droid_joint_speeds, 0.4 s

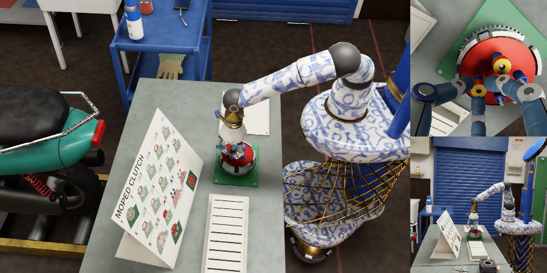R joints -50 44 -50 99 40 56 171, 523 124 103, 0 0 -100, -100 10 0, 16, tips 0 -16 146, 14 8 146, -14 8 146. Torso joints 508. Base. Camera 735 972 1212, -9 -64 -76, -99 15 -1

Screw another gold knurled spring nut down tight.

[0.08, -0.10, 0.13, -0.02, -0.17, -0.01, -1.16, 0.85, 0.000, -0.013, 0.002, 0.009, 0.007, 0.002, -0.009, 0.005, 0.002, -0.001, 0.000, 0.000, 0.000]
